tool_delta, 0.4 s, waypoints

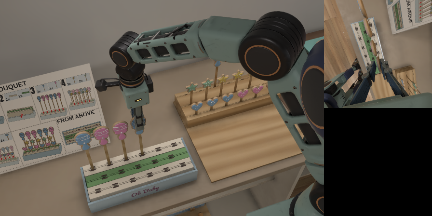R -100 838 667, 0 100 4, -32 -4 95, 18. Base. Camera 1095, -3 76 65, 100 3 0

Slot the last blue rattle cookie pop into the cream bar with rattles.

R495503449500500500500 B500500500
